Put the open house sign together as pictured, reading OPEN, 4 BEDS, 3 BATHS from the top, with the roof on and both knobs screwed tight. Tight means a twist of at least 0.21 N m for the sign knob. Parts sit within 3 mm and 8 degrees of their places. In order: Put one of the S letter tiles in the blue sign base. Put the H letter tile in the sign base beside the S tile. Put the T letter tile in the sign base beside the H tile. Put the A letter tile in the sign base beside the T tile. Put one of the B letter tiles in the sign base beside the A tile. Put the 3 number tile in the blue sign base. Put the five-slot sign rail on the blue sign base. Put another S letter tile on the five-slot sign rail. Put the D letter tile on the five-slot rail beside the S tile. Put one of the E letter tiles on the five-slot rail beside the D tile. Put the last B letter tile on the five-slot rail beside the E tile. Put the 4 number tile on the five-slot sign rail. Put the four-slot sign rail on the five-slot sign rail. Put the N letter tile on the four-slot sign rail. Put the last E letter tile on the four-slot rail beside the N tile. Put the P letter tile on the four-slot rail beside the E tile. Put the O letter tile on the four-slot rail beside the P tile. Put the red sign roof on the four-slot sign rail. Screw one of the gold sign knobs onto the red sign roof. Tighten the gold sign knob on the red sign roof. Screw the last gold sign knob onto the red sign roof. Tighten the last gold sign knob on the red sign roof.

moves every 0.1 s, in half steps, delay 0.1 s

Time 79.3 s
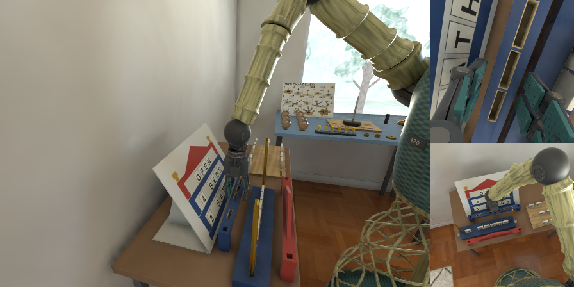C523 R515613404501600500596499472049e567452436

hold
hold
R500500500500502500460
R500500500500502500460
R500498500500500500460
R500498500500500500466
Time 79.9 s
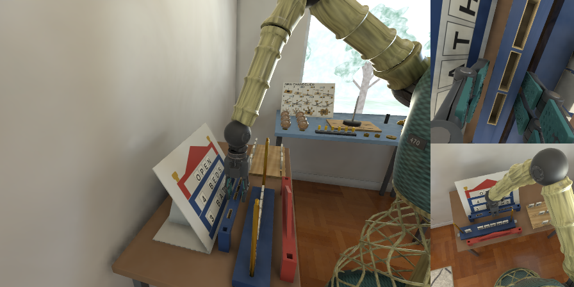C523 R515614404500600500596499471035e567453436

hold
R500488500
R500476500
R500454500
R502434499
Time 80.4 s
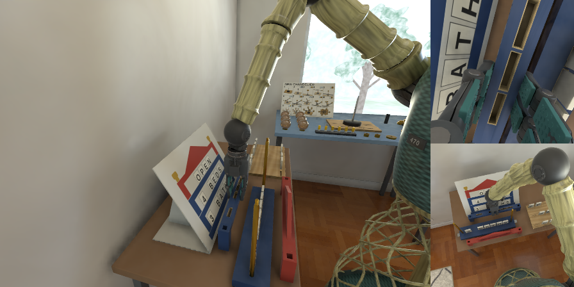C523 R515612404500600500596499471032e568451436

R501418497
R499410498
R501404497
R503396493
R506390490
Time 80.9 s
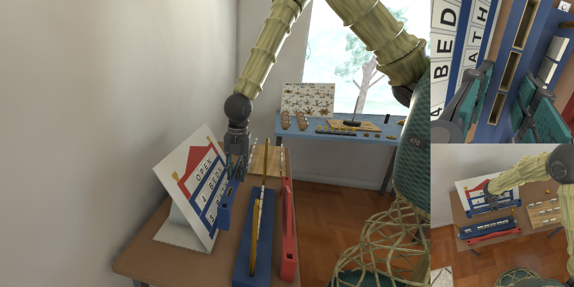C523 R515590404500600500596500471032e579438441

R508390486
R509392480
R510392478
R515394470
R522400463e553464503
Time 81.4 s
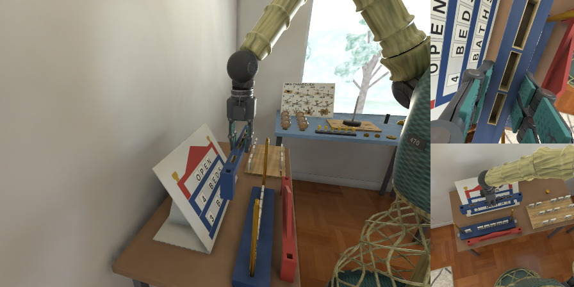C523 R517561400500600500596500471032e596424445

R529408450
R534422443
R538452438
R539486437
R530520449
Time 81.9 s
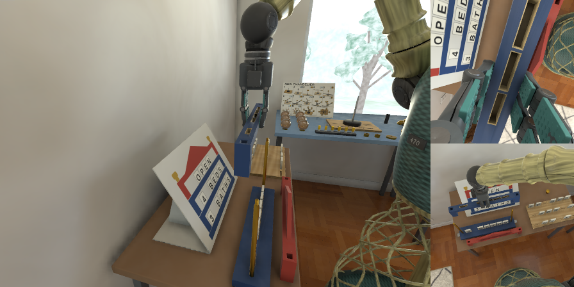C523 R526539387500600500596500471032e609415442

R520538467
R510538485
R504528495
R500512500
R500502500
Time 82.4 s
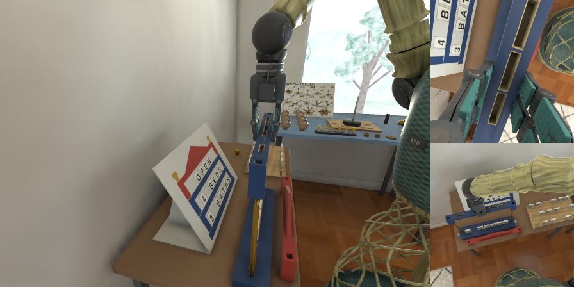C523 R530547379501600500596499471032e607415435

hold
hold
R502506499
R502514499501500502500
R502520499
R502522499
